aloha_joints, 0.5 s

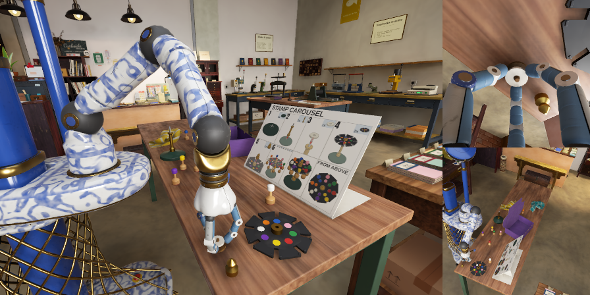R joints 15 51 -41 97 43 49 -18, 412 -344 841, 0 0 -100, 53 -85 0, 28, tips 0 -22 147, 19 11 147, -19 11 147. Torso joints 533. Base. Camera 350 -720 1191, 20 93 -32, 97 -22 -4
[0.267, 0.889, -0.723, 1.691, 0.750, 0.859, -0.311, 0.20, 0.000, -0.022, 0.147, 0.019, 0.011, 0.147, -0.019, 0.011, 0.147, 0.533, 0.000, 0.000, 0.000]

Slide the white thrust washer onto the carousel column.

[0.267, 0.889, -0.723, 1.691, 0.750, 0.859, -0.311, 0.08, 0.000, -0.013, 0.143, 0.009, 0.005, 0.142, -0.008, 0.005, 0.142, 0.533, 0.000, 0.000, 0.000]
